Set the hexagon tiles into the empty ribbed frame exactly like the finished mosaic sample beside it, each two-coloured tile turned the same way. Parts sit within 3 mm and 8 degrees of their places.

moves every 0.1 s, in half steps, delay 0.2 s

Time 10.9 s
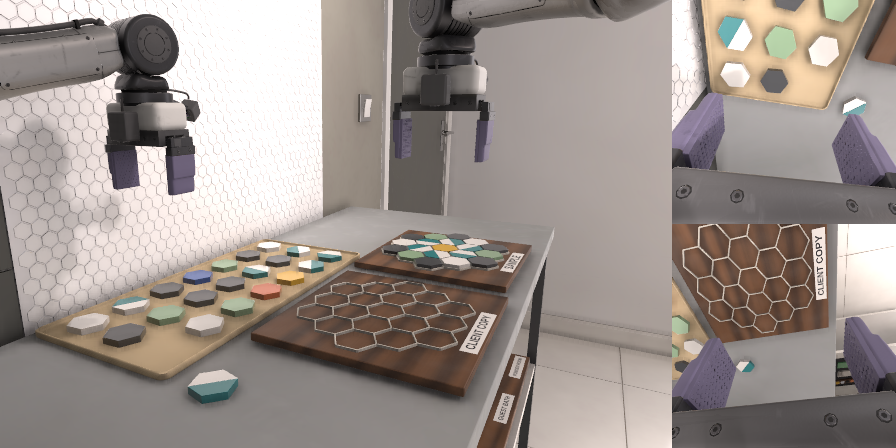C514 R535517412500600500589500454094e567467337 L438527414500600500589500454094e386491353

hold
Le514506490
Le534514476
Le549518467
Le553516465
Le553514469
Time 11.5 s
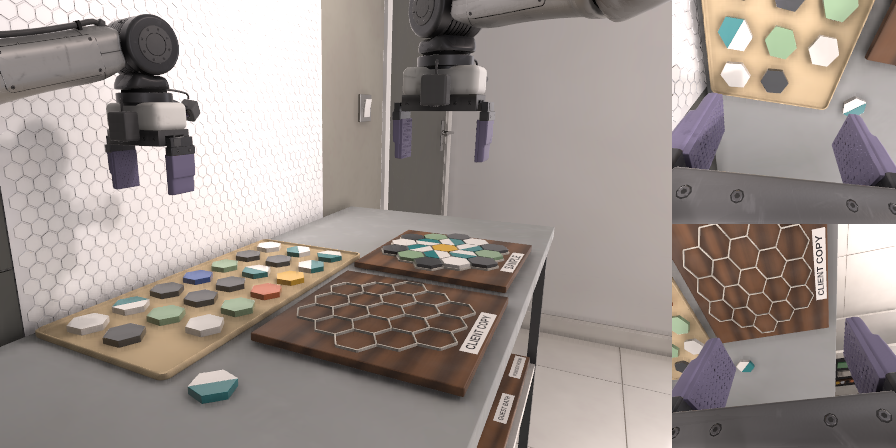C514 R535517412500600500589500454094e567467337 L438527415500600500589500454094e389492350

hold
hold
hold
hold
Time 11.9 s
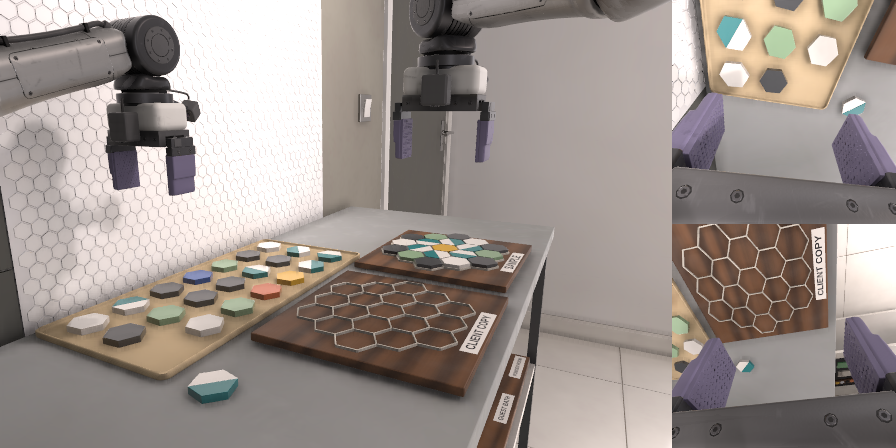C514 R535517412500600500589500454094e567467337 L438527414500600500589500454094e398495345

hold
R501500480 L504500488500500500463
R502498454 L505500477500502500500
R507498418 L510502457
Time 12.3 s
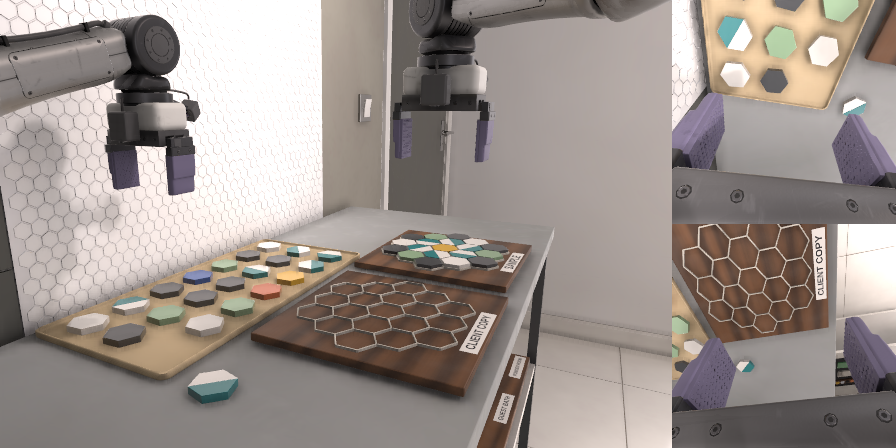C514 R535517412500600500589500454094e567467337 L438527414500600500589500454094e398495345

R508496398 L512502445500504500500e500498454
R508498386 L515502439
R506498384 L515502439500504500500
R506496386 L512500441
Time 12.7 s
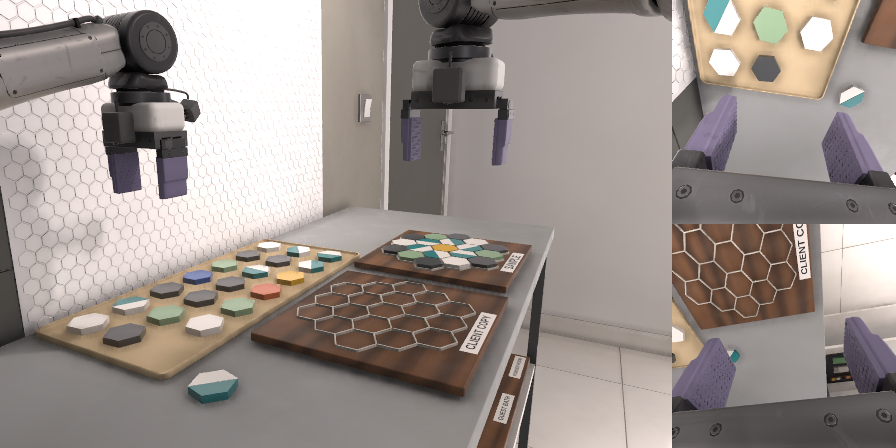C514 R537516392500600500589500454094e576470320 L441527404500600500588500452065e398495335

R506496386 L512500441500504500500
R508496384 L515502439
R508496384e539480407 L514502441500504500500
R508496386 L514502441
